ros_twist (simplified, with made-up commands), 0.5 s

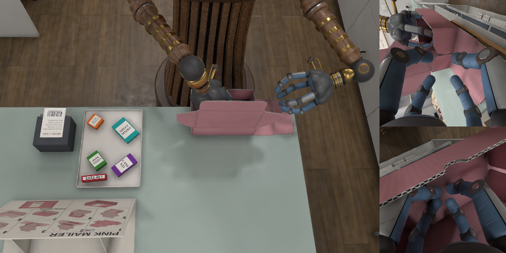R 473 -8 861, 13 40 -91, 88 37 29, 18, tips 0 -15 173, 23 0 178, 0 22 178, -17 1 175. L 443 222 927, 18 -90 -40, -75 14 -65, 52, tips 0 35 179, 38 0 179, 0 -36 179, -37 0 179. Base. Camera 1035 -171 2040, -40 4 -92, 2 100 4

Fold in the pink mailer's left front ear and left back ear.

right_twist: {linear: {x: 0.000, y: 0.000, z: 0.000}, angular: {x: 0.00, y: 0.00, z: 0.00}}
right_gripper: {position: 0.027}
right_thumb: {thumb_x: 0.000, thumb_y: 0.000, thumb_z: 0.000}
right_index: {index_x: 0.002, index_y: 0.000, index_z: 0.000}
right_middle: {middle_x: 0.000, middle_y: 0.000, middle_z: 0.000}
right_ring: {ring_x: -0.002, ring_y: 0.000, ring_z: 0.001}
left_twist: {linear: {x: -0.065, y: 0.076, z: -0.056}, angular: {x: -0.10, y: -0.05, z: 0.35}}
left_gripper: {position: 0.019}
left_thumb: {thumb_x: 0.000, thumb_y: -0.013, thumb_z: -0.006}
left_index: {index_x: -0.020, index_y: 0.000, index_z: -0.009}
left_middle: {middle_x: 0.000, middle_y: 0.020, middle_z: -0.009}
left_ring: {ring_x: 0.020, ring_y: 0.000, ring_z: -0.009}
cmd_vel: {linear: {x: 0.000, y: 0.000}, angular: {z: 0.000}}
